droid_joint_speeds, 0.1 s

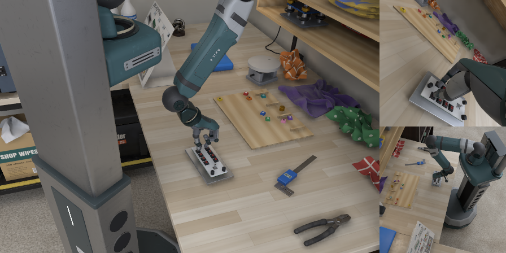R joints 32 87 130 -72 0, 290 -127 46, -3 2 -100, 85 -53 -4, 7, tips 13 27 126, 17 53 125, 7 44 74. Torso joints 861. Base. Camera -430 -616 761, 64 49 -59, 62 -79 2

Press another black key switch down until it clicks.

[0.00, 0.00, 0.00, 0.01, 0.00, 1.00, 0.009, 0.024, 0.000, 0.000, 0.000, 0.000, 0.000, 0.000, 0.000, -0.001, 0.000, 0.000, 0.00]
